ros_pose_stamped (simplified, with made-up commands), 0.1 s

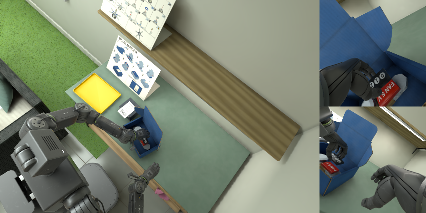R 446 -222 137, 33 19 -93, 94 1 34, 52, tips 12 7 105, 18 71 105, 3 71 105, -10 72 102, -23 74 92. L 543 -38 85, 17 -5 -98, -95 26 -18, 31, tips 13 -17 104, 17 -60 105, 3 -60 106, -11 -60 102, -23 -56 92. Base. Camera 213 -323 1505, 36 25 -90, 76 -64 12
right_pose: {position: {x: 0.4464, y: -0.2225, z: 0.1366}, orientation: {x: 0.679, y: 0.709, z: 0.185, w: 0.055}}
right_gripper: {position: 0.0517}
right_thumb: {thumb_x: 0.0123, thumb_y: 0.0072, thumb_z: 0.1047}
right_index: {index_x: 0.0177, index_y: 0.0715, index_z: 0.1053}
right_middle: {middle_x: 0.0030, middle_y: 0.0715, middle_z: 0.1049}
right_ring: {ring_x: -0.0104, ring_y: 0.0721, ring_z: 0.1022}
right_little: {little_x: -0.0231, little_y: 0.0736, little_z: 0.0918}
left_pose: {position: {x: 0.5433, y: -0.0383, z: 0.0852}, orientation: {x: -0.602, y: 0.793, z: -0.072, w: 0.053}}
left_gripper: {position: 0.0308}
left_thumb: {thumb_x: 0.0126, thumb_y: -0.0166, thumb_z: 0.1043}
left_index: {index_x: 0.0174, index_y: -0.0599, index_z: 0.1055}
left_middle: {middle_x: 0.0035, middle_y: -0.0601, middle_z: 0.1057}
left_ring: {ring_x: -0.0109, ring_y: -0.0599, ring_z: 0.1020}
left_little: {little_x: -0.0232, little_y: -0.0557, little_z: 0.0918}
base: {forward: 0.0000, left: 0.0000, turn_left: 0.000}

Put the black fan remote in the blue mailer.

right_pose: {position: {x: 0.4465, y: -0.2221, z: 0.1367}, orientation: {x: 0.678, y: 0.709, z: 0.184, w: 0.055}}
right_index: {index_x: 0.0176, index_y: 0.0713, index_z: 0.1052}
right_middle: {middle_x: 0.0030, middle_y: 0.0716, middle_z: 0.1049}
right_ring: {ring_x: -0.0104, ring_y: 0.0723, ring_z: 0.1022}
right_little: {little_x: -0.0231, little_y: 0.0737, little_z: 0.0918}
left_pose: {position: {x: 0.5428, y: -0.0386, z: 0.0547}, orientation: {x: -0.645, y: 0.764, z: -0.010, w: 0.011}}
left_gripper: {position: 0.0162}
left_thumb: {thumb_x: 0.0131, thumb_y: -0.0370, thumb_z: 0.0992}
left_index: {index_x: 0.0169, index_y: -0.0484, index_z: 0.1030}
left_middle: {middle_x: 0.0032, middle_y: -0.0535, middle_z: 0.1040}
left_ring: {ring_x: -0.0107, ring_y: -0.0580, ring_z: 0.1013}
left_little: {little_x: -0.0232, little_y: -0.0556, little_z: 0.0918}
